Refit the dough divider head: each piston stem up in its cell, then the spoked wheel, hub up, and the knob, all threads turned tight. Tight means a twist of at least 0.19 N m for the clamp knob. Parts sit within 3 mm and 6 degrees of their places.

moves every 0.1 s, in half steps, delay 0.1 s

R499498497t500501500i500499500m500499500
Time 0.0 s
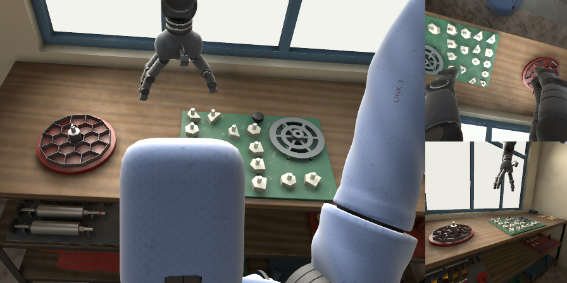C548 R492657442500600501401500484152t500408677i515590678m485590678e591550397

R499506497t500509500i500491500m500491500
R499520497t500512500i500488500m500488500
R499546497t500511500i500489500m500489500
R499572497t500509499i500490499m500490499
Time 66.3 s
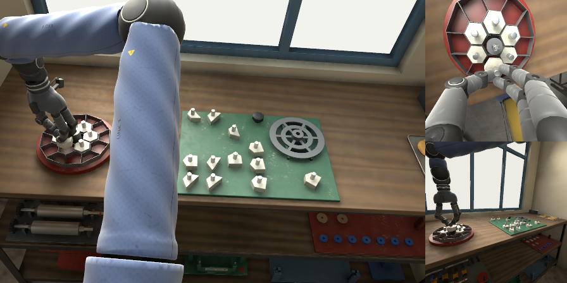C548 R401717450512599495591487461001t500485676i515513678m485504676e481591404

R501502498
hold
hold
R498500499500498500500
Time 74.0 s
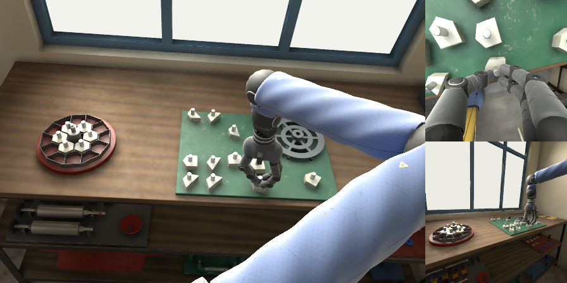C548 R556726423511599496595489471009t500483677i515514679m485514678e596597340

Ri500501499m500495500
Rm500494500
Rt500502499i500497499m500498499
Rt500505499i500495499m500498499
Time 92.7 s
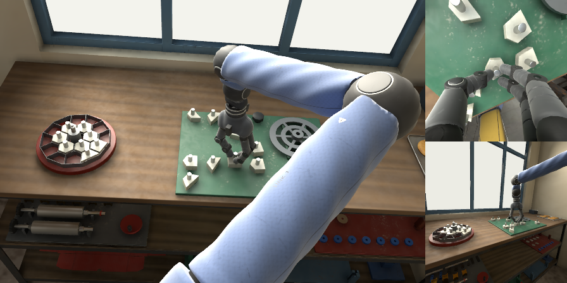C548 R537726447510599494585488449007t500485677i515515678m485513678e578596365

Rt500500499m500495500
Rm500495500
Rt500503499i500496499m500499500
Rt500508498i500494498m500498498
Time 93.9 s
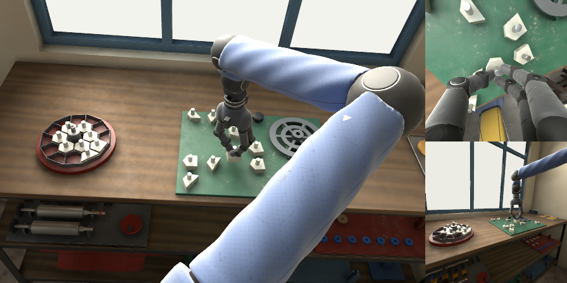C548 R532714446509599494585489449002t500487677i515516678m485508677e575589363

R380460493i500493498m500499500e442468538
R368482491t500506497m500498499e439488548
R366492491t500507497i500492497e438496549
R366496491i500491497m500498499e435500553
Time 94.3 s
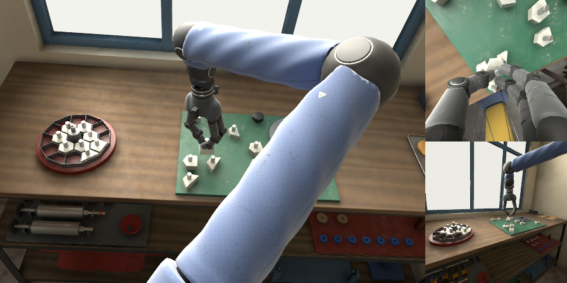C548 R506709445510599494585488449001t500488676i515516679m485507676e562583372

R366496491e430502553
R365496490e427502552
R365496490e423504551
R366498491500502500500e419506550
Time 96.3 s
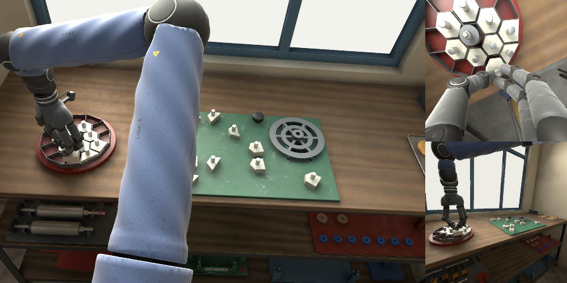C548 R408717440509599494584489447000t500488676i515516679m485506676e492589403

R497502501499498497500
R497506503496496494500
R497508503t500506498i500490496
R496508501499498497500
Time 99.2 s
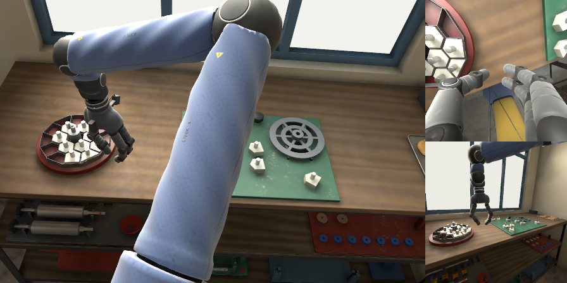C548 R451714433511599496591488461027t500475677i515525678m485524678e528580391

R626496475500488500500e606496450
R626498475500488500500e602498444
R626500475500488500500e597500441
R623500476500488500500
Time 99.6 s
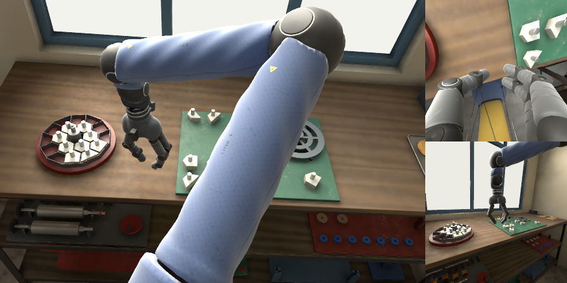C548 R478714428511599497595489470027t500475677i515524678m485524678e551579378

R612504479500490500500
R597508481501492498500
R566516485499494497500
R538520491e523512488
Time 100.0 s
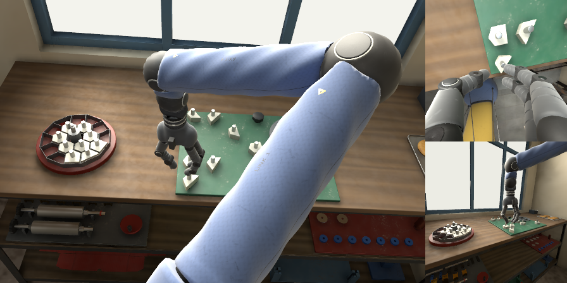C548 R499717424511599498596489476027t500475677i515525678m485524678e566582368

R514514496
R503502499
hold
hold
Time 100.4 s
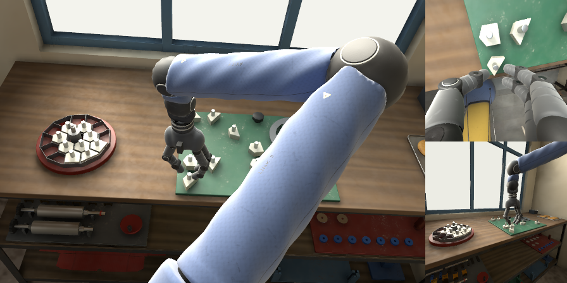C548 R501719424511599497596488476027t500475677i515524678m485524678e567582367

R499510497500498500500t500504500i500496500m500497500
R499524497t500505500i500495500m500496500
R499530497t500505500i500495500
R498526499t500505500i500495500m500496500e514536509
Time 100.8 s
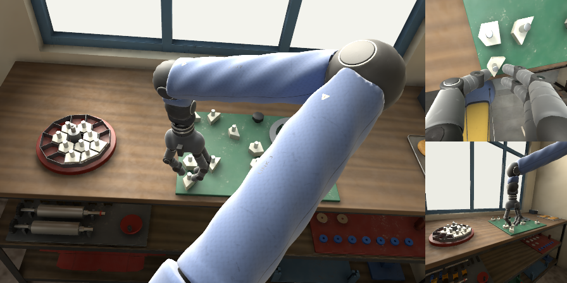C548 R501723424511599497597488477019t500479677i515520678m485521678e567585369

R499518497t500505500i500495500m500496500
R499510497t500505500i500495500m500496500
R498500499t500505500i500495500m500496500
Rt500501500i500495500m500496500
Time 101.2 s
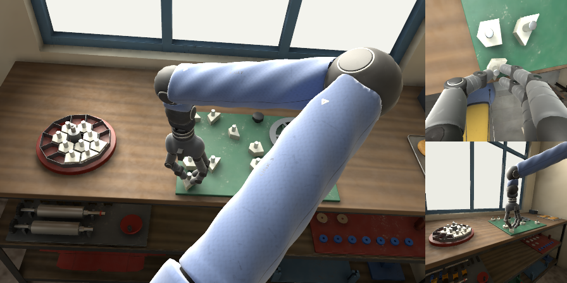C548 R501726424511599497597488477010t500484677i515515678m485517678e568588370

R499498497t500499500i500498500m500496501
Ri500500499m500496501
Rm500495500
Rm500494500
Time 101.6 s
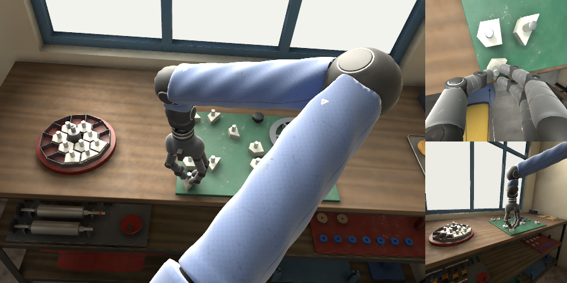C548 R501726424511599497597488477008t500483677i515515678m485512679e568588370

Rt500502499i500499500m500499499
Rt500505498i500496499m500498498
Rt500507497i500494498m500497498
R498494499t500508497i500493498m500496498
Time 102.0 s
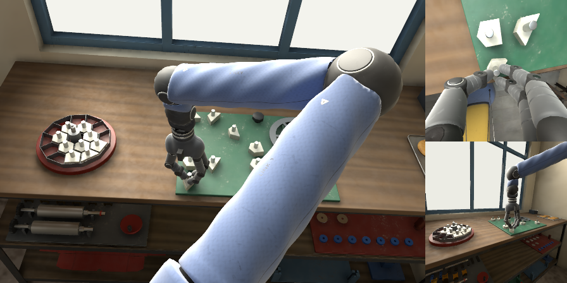C548 R501726424511599497597488477004t500485676i515514678m485509677e568588370

R498474499
R492448499500502500500t500505498
R465426504500514500500i500492497
R432420508500528500500
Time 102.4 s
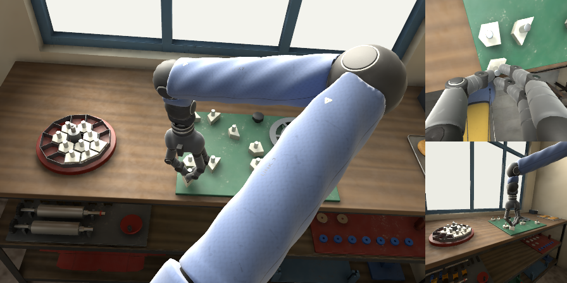C548 R499717424511599497596489473001t500486675i515515678m485506676e568584368

R398438516500540500500e433472539
R376464521500546500500e414486559
R363484521498548499500
R363494521498550499500
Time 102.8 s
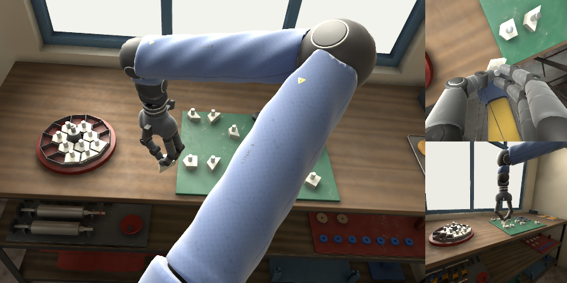C548 R475709429510599494583489445001t500486676i515514678m485506676e551580379

R364498519500552500500
R364496519500552500500e408522559
R364496519502552501500e398508549
R362498519502554501500e397510545
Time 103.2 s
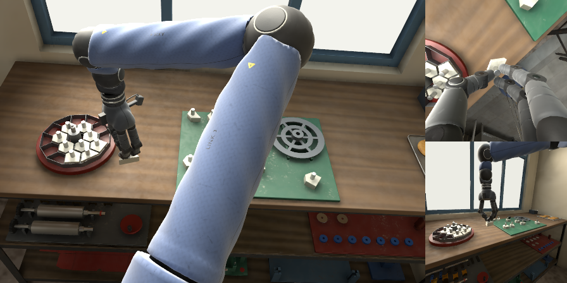C548 R447709433507599490556488418001t500486676i515514678m485506676e530583391

R362498519502552501500e404524545
R364498519499552502500e398514537
R365500522499550502500e392504528
R367504521502546501500e395518527
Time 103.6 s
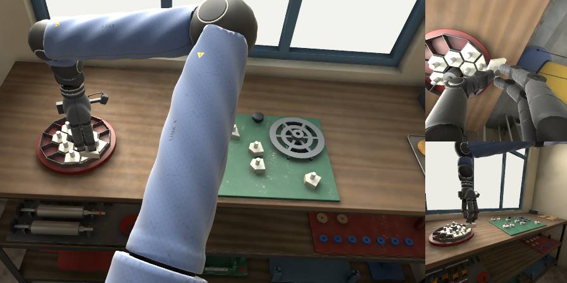C548 R418709438503599488522488403001t500486676i515514678m485506676e506585399

R377512517502540501500e409538530
R397524513502532501500e424546526
R436534509501522503500e455544521
R472538503501512503500
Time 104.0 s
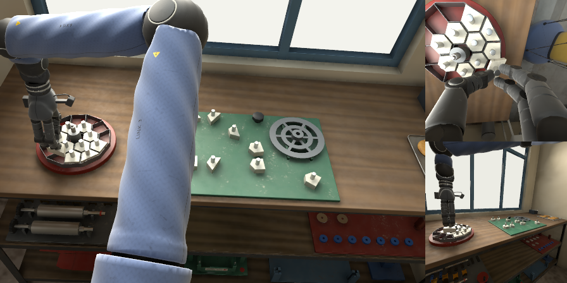C548 R397714441501599488498488401001t500486676i515514678m485506676e490592404

R496524501
R501508498502500501500
hold
hold
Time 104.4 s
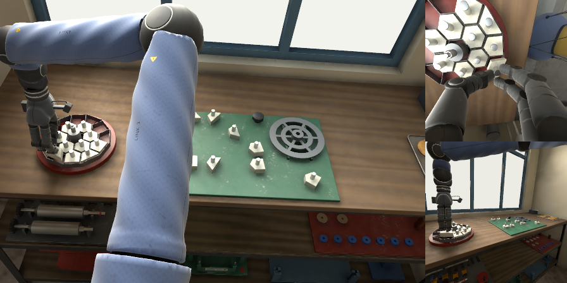C548 R396717441500599489497489401001t500486676i515514678m485506676e490595405

R498500499
R499504502496500499500
R499506502492500498500
R497508501
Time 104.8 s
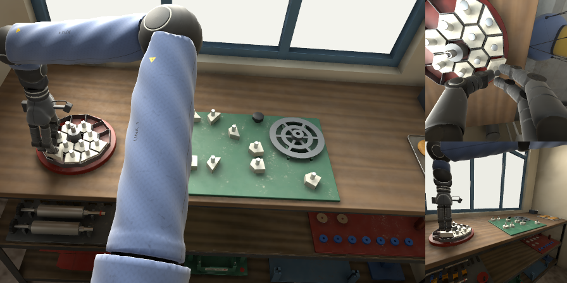C548 R396718442500599486497486401001t500486676i515514678m485506676e488596405

R498508499
R501510498
R501510498501500498500
R499510497
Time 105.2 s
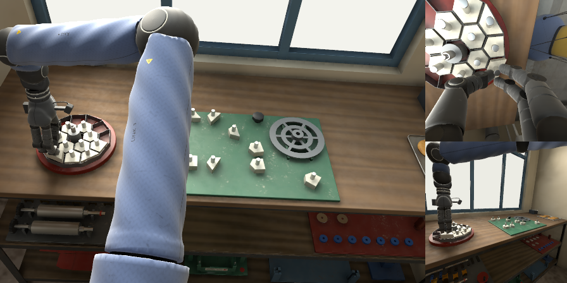C548 R396721442501599485496485401001t500486676i515514678m485506676e488597406

R496510499
R498510499
R499510497
R499508497t500504499i500491496
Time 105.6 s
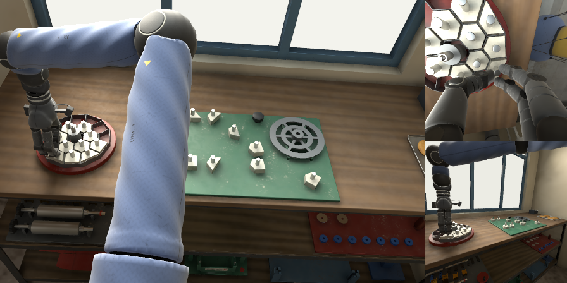C548 R396723442501599485496485401001t500486676i515514678m485506676e487599407

R499508497
R498506499
hold
R498502499
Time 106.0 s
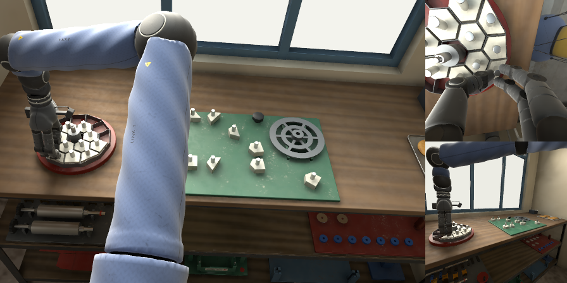C548 R396724442501599485496485401001t500486676i515514677m485506676e487600407

hold
R498498499
hold
hold
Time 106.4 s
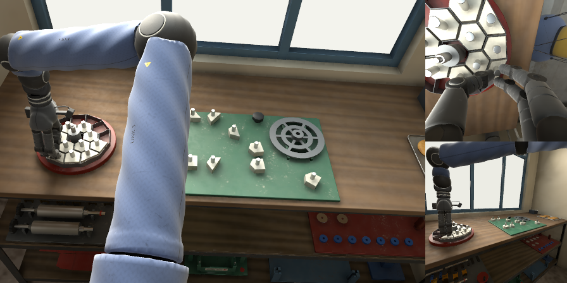C548 R396724442501599485496485401001t500486676i515514677m485506676e487600407

hold
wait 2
R497498497t500503499i500492497
R497496497t500501500i500497499
Rt500499500i500501500m500501500
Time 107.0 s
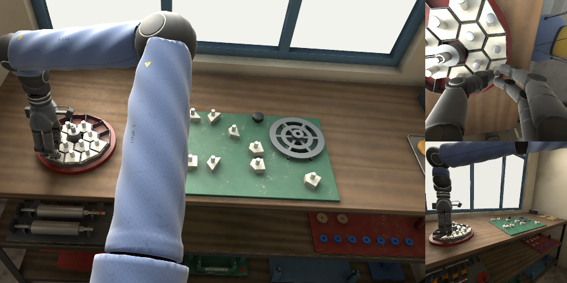C548 R396724442501599485496486401002t500486676i515514678m485506676e487600407

R499490497t500498500i500502500m500502500
R501470498t500497500i500503500m500504500
R510450501500504500500t500496500i500504500m500505501
R546450513500518500500t500491500i500509500m500514501
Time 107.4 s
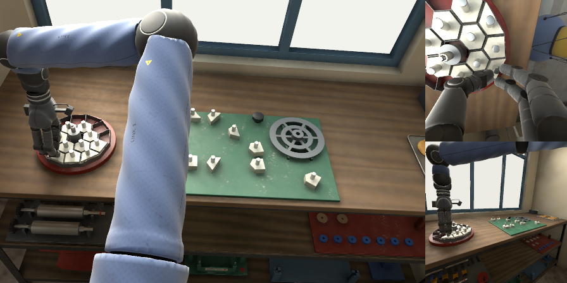C548 R397719442501599486496486401008t500483676i515517678m485509676e488596406

R587464524500530500500i500507500m500514502
R616480531500540500500t500494500m500512501
R626490534498544499500t500497500m500507501e612510483
R626498532498548499500e612512479
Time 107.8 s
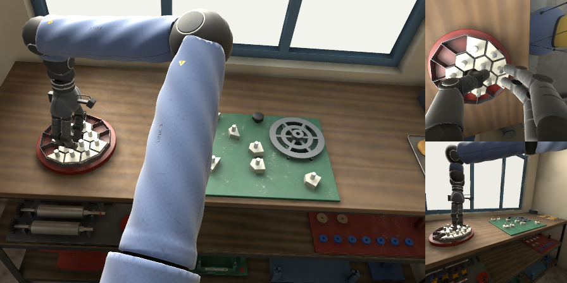C548 R419714448497599486470486406026t500475676i515524678m485523677e510596403

R624498533500550500500
R622498533501552498500
R622498531501552498500e593502467
R622498531501552498500e582486461
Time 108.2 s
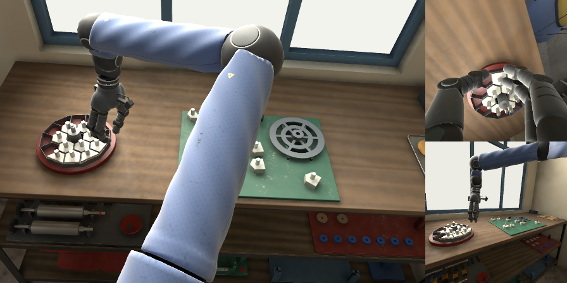C548 R445715455492599488437486423027t500474676i515524678m485524678e532598396

R624496533501554498500e582498461
R624496533501556498500e585520464
R624498533501556498500e583524464
R624498531501554498500e575522463
